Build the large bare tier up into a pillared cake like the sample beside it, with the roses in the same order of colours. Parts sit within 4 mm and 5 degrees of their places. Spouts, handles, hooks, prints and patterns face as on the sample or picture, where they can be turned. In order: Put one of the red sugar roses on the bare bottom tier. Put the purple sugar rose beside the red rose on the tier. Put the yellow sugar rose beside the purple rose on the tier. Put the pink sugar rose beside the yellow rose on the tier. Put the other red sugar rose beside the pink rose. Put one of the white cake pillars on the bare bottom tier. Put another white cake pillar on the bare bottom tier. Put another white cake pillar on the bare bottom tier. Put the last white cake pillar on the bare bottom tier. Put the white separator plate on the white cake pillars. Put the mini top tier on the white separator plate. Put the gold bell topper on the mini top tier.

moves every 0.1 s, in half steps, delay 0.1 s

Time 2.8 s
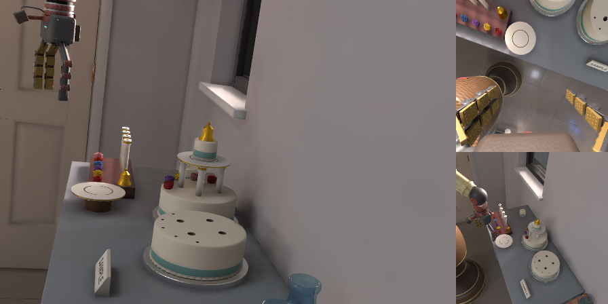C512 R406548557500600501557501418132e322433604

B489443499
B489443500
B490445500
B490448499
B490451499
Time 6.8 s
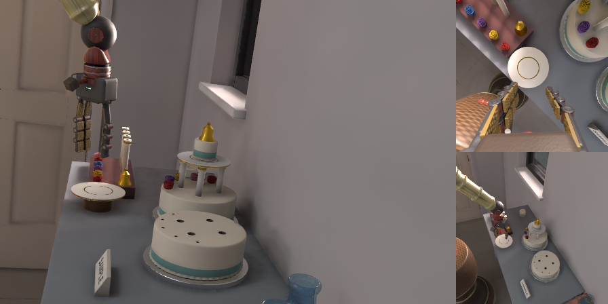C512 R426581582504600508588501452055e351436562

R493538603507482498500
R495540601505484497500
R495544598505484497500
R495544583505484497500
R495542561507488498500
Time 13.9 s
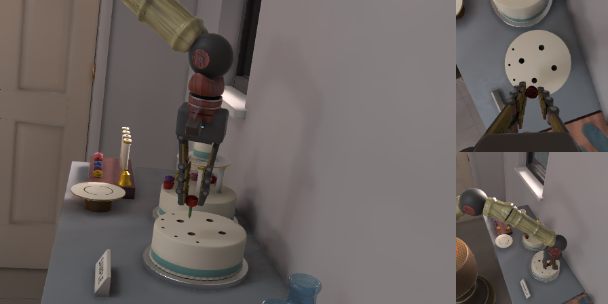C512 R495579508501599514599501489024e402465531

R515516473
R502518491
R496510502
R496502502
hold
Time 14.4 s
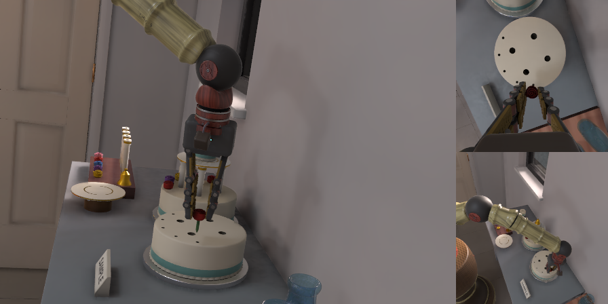C512 R498583503501599514599500489024e407471527

hold
hold
hold
R495496503
hold
R495496503
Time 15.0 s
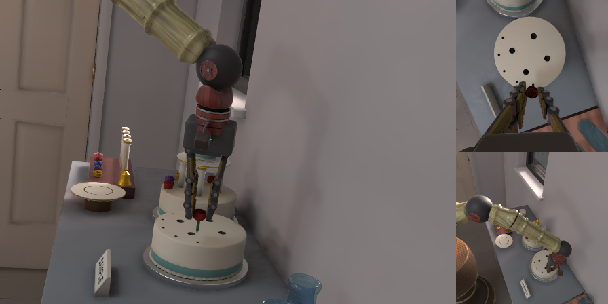C512 R498583503501599514599500489024e407471527

hold
hold
hold
R502496501
R504496501
R504500501
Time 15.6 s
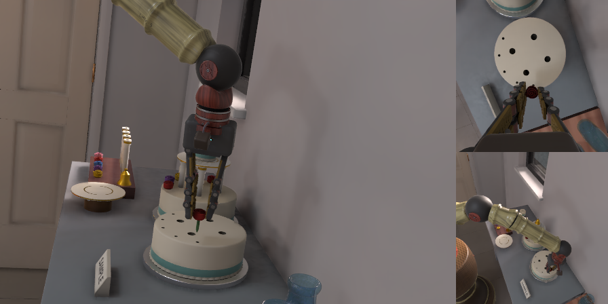C512 R499583503501599514599500489024e407471527

R502504501
R499510502
R497516500
R496524502
R497528500
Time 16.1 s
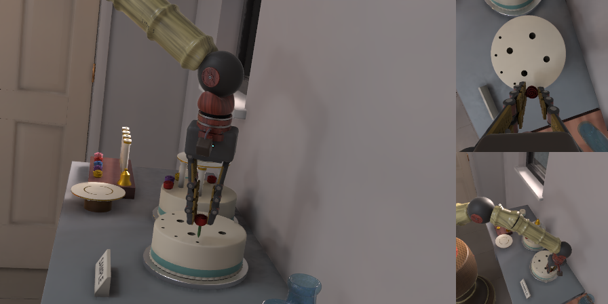C512 R499586503501599514599500489024e408472527

R497530500
R497530500
R496530502
R496528502
R494520500
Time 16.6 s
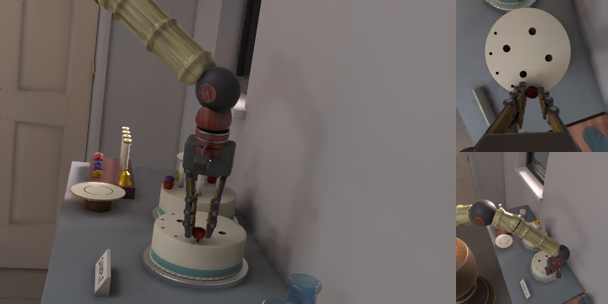C512 R499593503501599514599500489025e410476526

hold
hold
hold
R497498500500498500510
R497494500
hold
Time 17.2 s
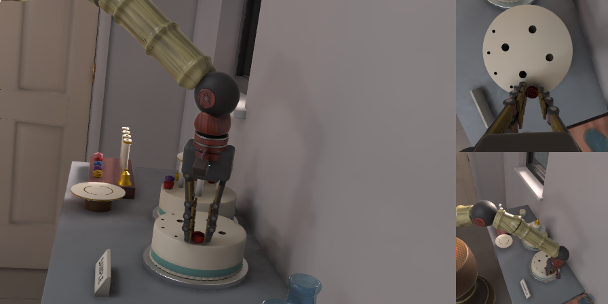C512 R499595503501599514599500490024e410476526

hold
hold
hold
hold
hold
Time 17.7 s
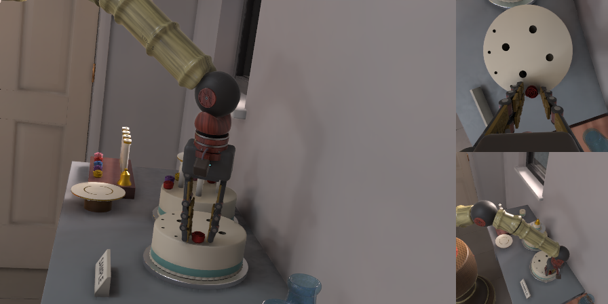C512 R499595503501599514600500490035e410476526

R497484500
R496470502
R493460508500504500500
R487462518500506500500
R472472542500512500500
R459482565500518500500
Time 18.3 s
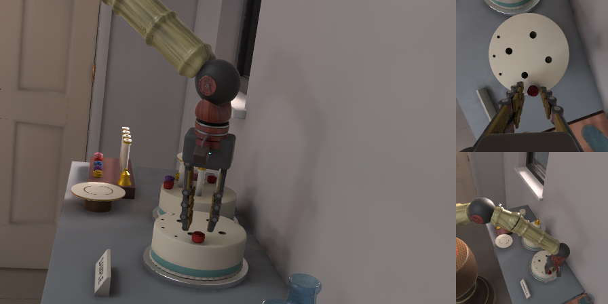C512 R498589505501599514599500488035e408472528

R446492588500522500500
R442496595500524500500
R439502598500524500500
R439504598500524500500
R439502598503526500500
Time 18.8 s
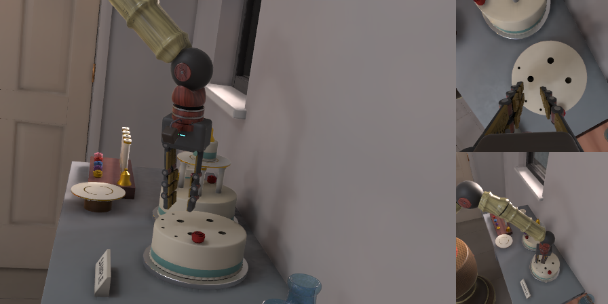C512 R486587526504599512595500469035e397460539

R439502598503526500500
R439502598502524501500
R439502598502524501500
R439502598502524501500
R439502598502524501500
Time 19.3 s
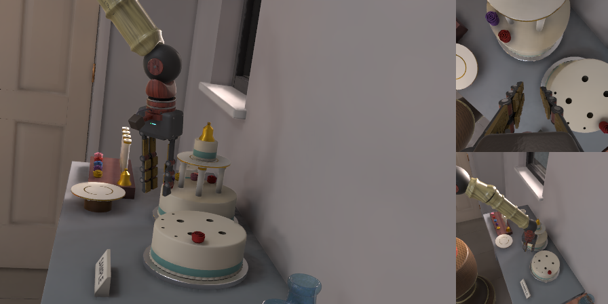C512 R470589551507599511586499448035e385451551

R439504598502524501500
R441504597501526498500
R441502597501526498500
R439502598502524501500
R439502598502524501500
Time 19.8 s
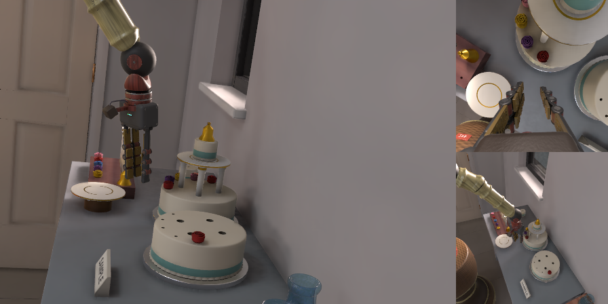C512 R455590576511599509572499430035e375446562

R441504599503526500500
R441502599503526500500
R441502597502524501500
R441502597502524501500
R441504597503524500500
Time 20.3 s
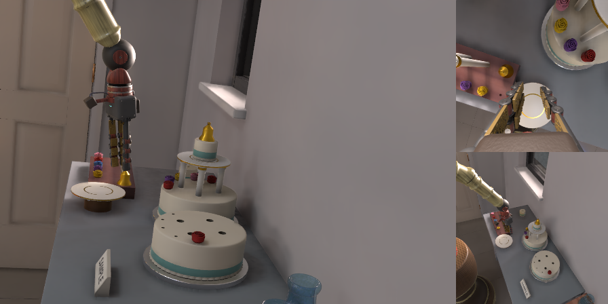C512 R440592602512599506554499416035e367444572

R442504598503526500500
R441504597502526501500
R442504598503524503500
R445508595504524501500
R455514577503520500500
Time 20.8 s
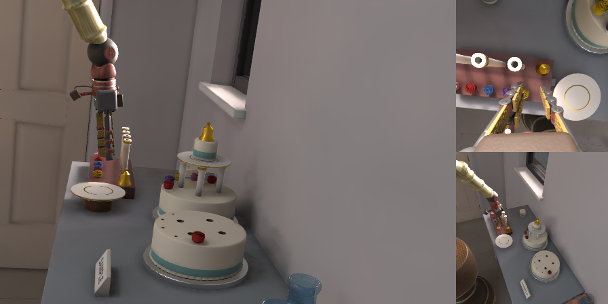C512 R424593627514599503534499406035e361444583

R465520557502516501500
R481524531502510501500
R494522510
R500514497
hold
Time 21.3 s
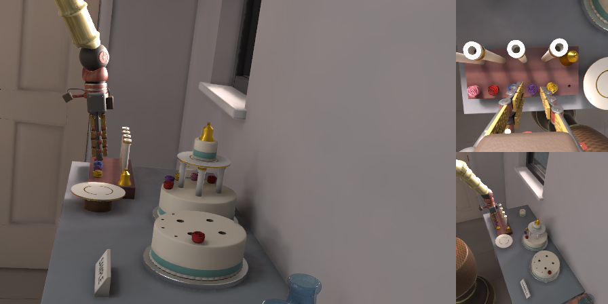C512 R416599640514599502522499402035e361448592

hold
hold
hold
hold
R501496496
R502496494
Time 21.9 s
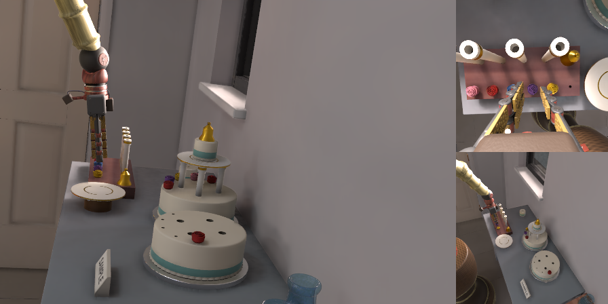C512 R416600640514599503522499402035e362448592

R502498494
hold
hold
hold
R497500497
R494504498
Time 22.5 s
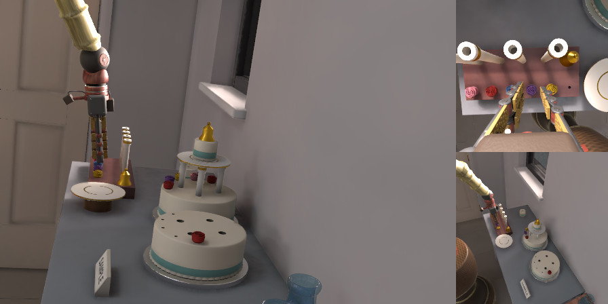C512 R417600640514599503522499402035e362448592

R494510498
R497512497
R500520497
R500524497
R500524497
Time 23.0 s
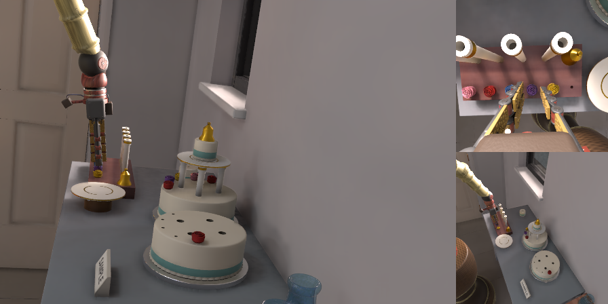C512 R416603640514599502522499402035e363450593

R500514497
R500506497
hold
hold
R500496497500500500485
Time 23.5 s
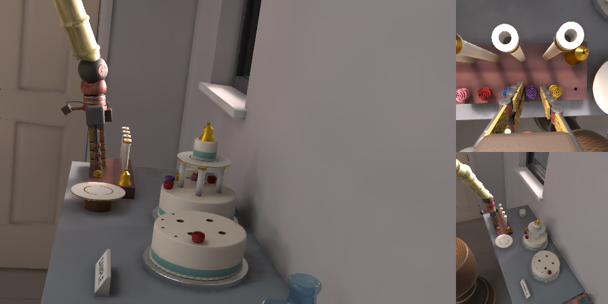C512 R416608640514599502522499402035e365452595

hold
hold
hold
hold
hold
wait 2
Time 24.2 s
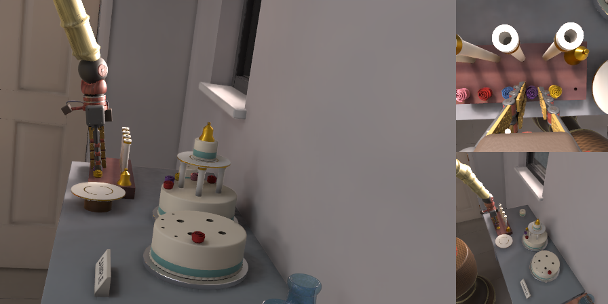C512 R416608640514599502522499402025e365452595

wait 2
R500484497
R500468497
R500448497
R501436496
R507434482
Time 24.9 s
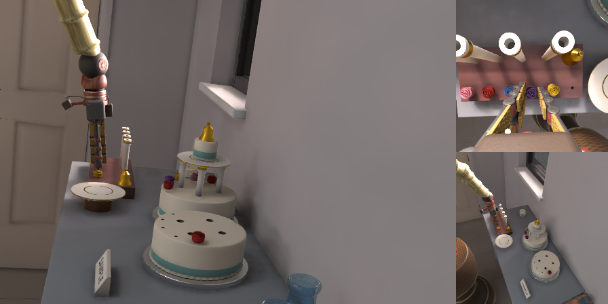C512 R416602639514599503522499402025e363449593

R517440462500498500500
R532452435
R545462414500496500500
R551474401499496502500
R552482397499496502500
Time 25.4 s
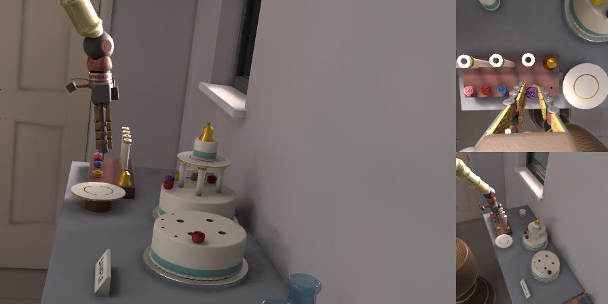C512 R423589628514599504524500403025e358442581

R552488397497496500500
R551490398
R551490398498496499500
R552490397498496499500
R553488395498496499500
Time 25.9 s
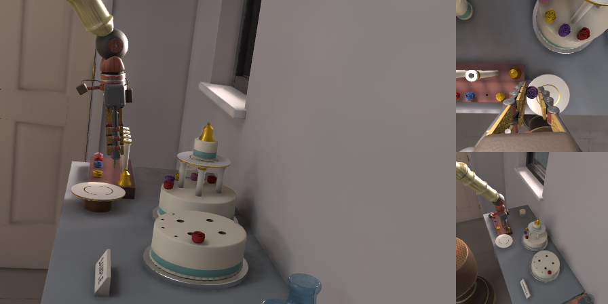C512 R436586603513599505527501404025e360441571

R552490397
R552490397497496497500
R551492398496496499500
R551490398497496500500
R551490398497496500500
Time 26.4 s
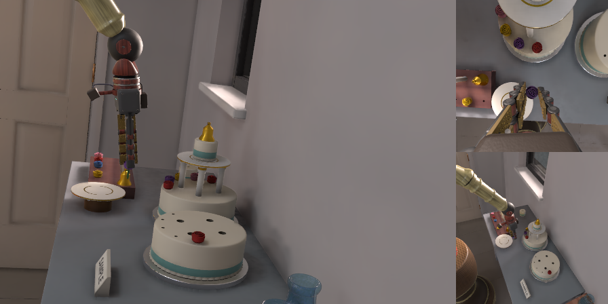C512 R450584577513599505531501405025e366442563

R553490398498496499500
R551490398498496499500
R551490398
R549490400497496500500
R551488401
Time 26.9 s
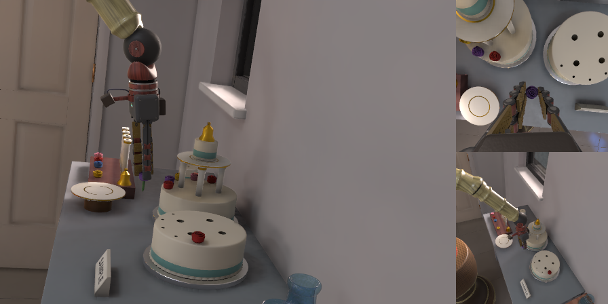C512 R464582550513599506534501406025e375445553

R551488401497496497500
R551490401498496499500
R549490400498496499500
R551490401
R547494406498498499500
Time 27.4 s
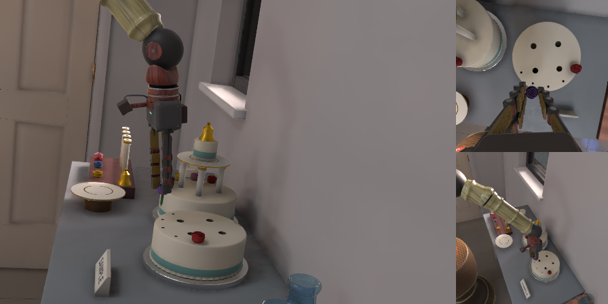C512 R478580525512599506538501407025e385451542

R537502424498496499500
R527512444
R514518472
R503518490
R497510500
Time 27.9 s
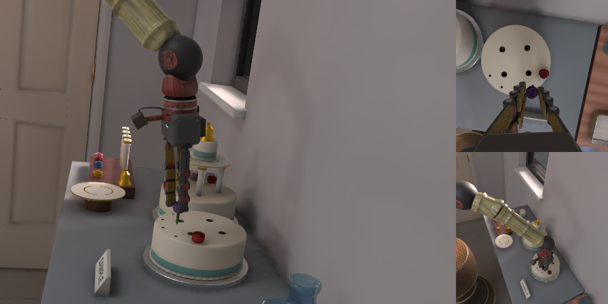C512 R488582507512599506540501408025e394458533

hold
hold
hold
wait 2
R495496503
R493496505
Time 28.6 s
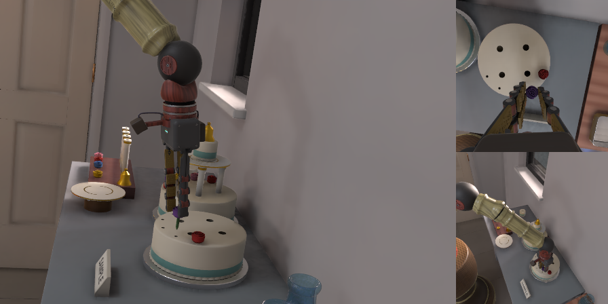C512 R488584507513599506540500408025e394459533

hold
hold
hold
R500500497
R501504496
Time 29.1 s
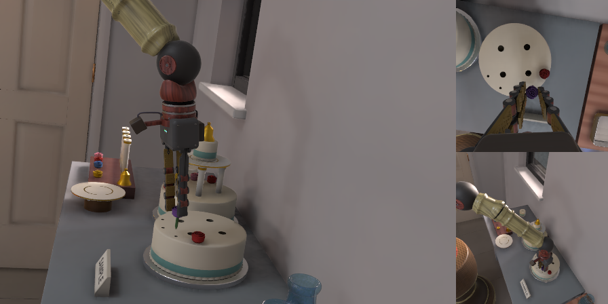C512 R487584507513599506540500408025e394459533

R501510498
R499516502
R496522502
R494524500
R497526500
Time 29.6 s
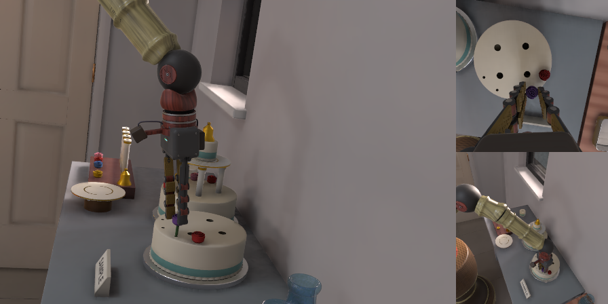C512 R488589507512599506540500408025e396461533

R497528500
R496528502
R494524500
hold
hold
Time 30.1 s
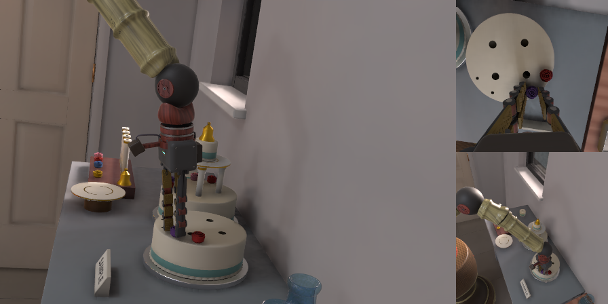C512 R488595507513599506540500408025e398464532

hold
R497500500500500500510
R497496500500500500509
hold
hold
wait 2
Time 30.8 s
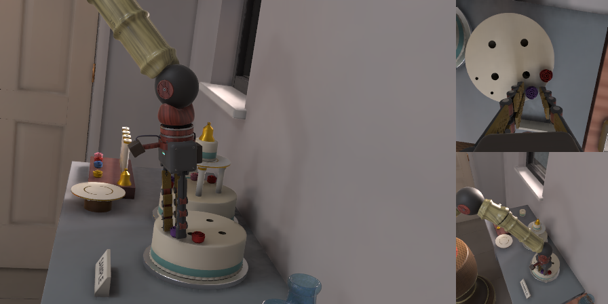C512 R488595507513599506540500408034e398464532

hold
hold
R497484500
R497470500
R493460508
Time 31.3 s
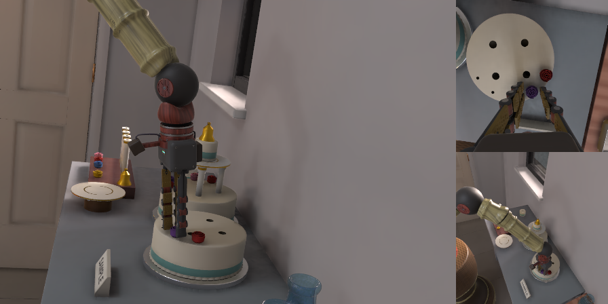C512 R488593507513599506540500408034e398463532

R486462519500502500500
R473470543500506500500
R458482570500510500500
R447494592500512500500
R444500599500512500500
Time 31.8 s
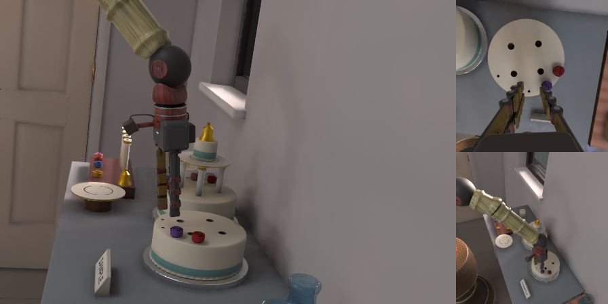C512 R482587517513599505535500406034e392457537

R442504601500512500500
R441506599502512501500
R439504601502514501500
R439504601502514501500
R441504602502512501500
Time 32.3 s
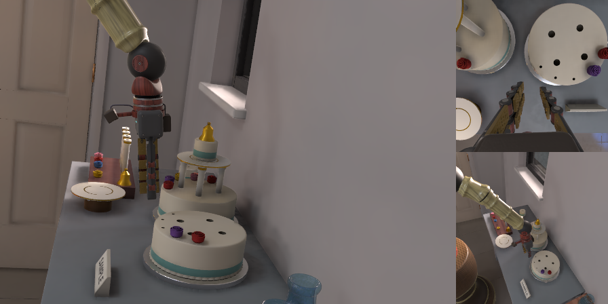C512 R467589543514599503523499403034e381449550

R442504601502512501500
R442504601503512500500
R442504601503512500500
R441504602502512501500
R441504602500512500500
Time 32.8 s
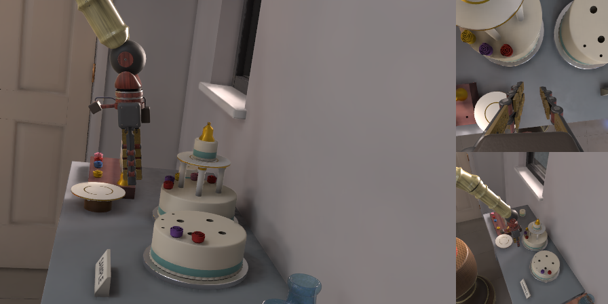C512 R452590569514599501512499401034e372445561

R441506602502512501500
R441504602503514500500
R442504601503514500500
R442504601503512500500
R442506601502512501500
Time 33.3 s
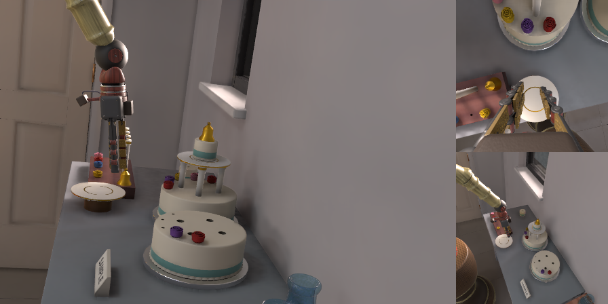C512 R437592596515599499500499400034e364443571

R442506601502512501500
R444506599502512501500
R446508596504512501500
R454516581504512501500
R465522562503508500500
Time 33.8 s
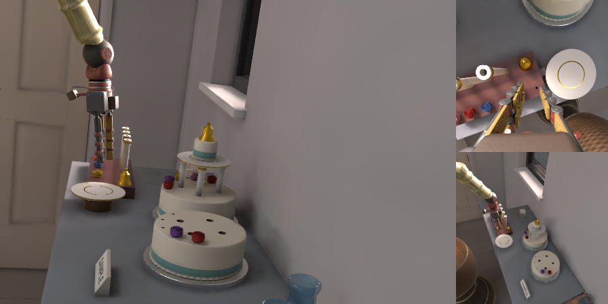C512 R422595621514599498489499401034e360445581

R481524534502504501500
R494522510
R501514498
hold
hold
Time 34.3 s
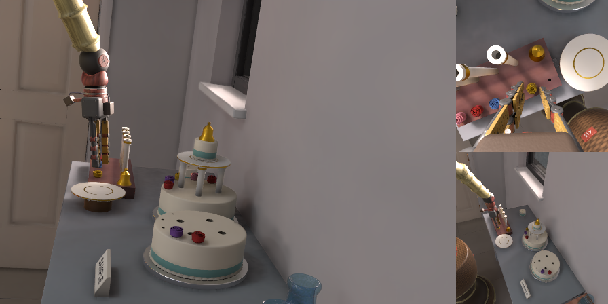C512 R419601628514599497486499401034e361448587

hold
hold
hold
R502498494
hold
hold
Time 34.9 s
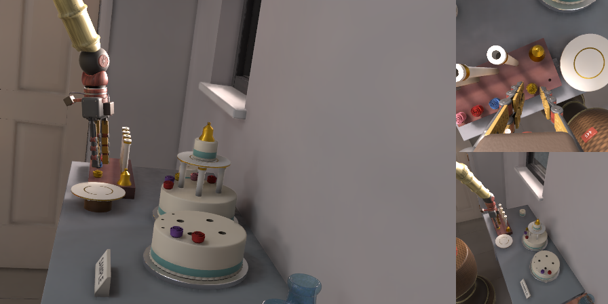C512 R419601628514599498486500401034e362448587

hold
R498504499
R498512499
R498522499
R500526497
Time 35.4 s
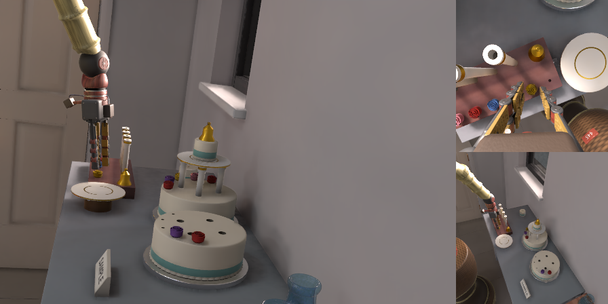C512 R419603627514599498486499401034e363449588

R500524497
R500516497
R500506497
hold
hold
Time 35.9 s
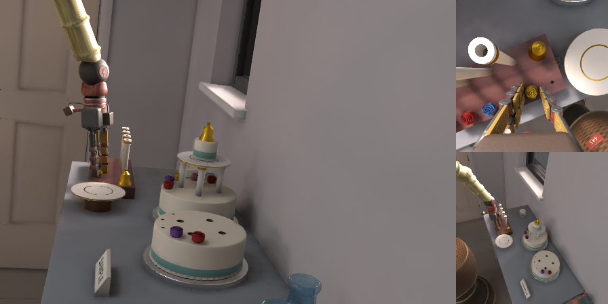C512 R419608627514599498486499401034e365452590

R498496499500500500486
hold
hold
hold
hold
hold
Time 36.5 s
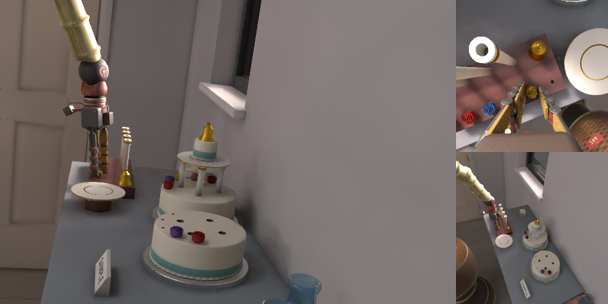C512 R419608628514599497486499401026e365452590

hold
hold
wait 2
R500484497
R500468497
R498452499
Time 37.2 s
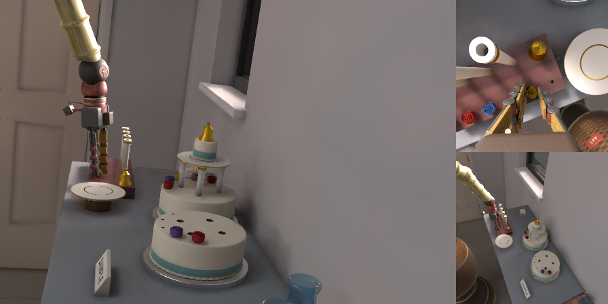C512 R419607628514599497486499401025e365451590

R500444494
R506448484
R516458466
R531468440500498500500
R543474416500496500500
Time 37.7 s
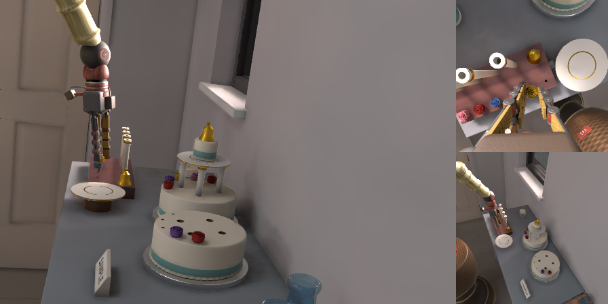C512 R420595625514599498486500401025e359445583

R549478403500494500500
R551480398
R552482397498496499500
R552484397497494500500
R553484395497494500500
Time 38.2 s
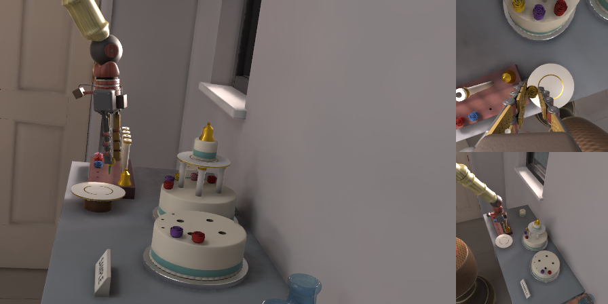C512 R433590602514599500490501400025e360442573

R553484395
R552484397498496499500
R553484398497494497500
R552484397497494497500
R553484398497496500500
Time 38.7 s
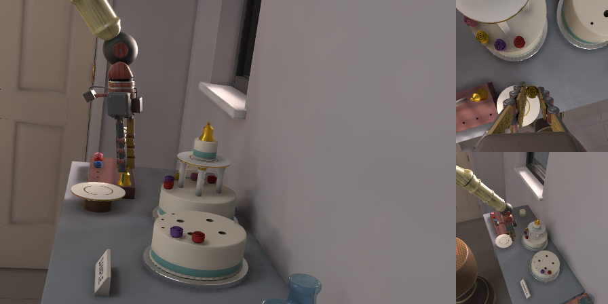C512 R447586575514599501495501400025e365442564

R552484400497496500500
R553482398498494499500
R553482398498494499500
R551482398498496499500
R551484398498496499500
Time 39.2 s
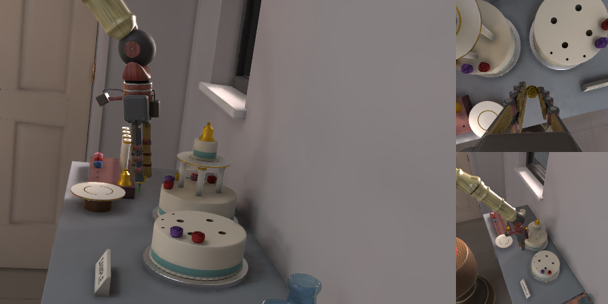C512 R462583549513599501500501400025e373445554

R552484400498496499500
R551486401497496500500
R548488407497496500500
R540498423498496499500
R528508443498496499500
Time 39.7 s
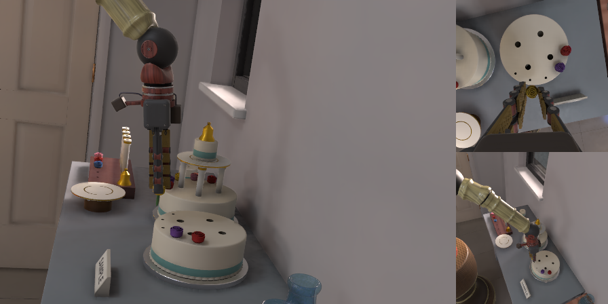C512 R476580524513599502504501400025e383450543

R513516469
R503516490
R497512500
R496502502
hold
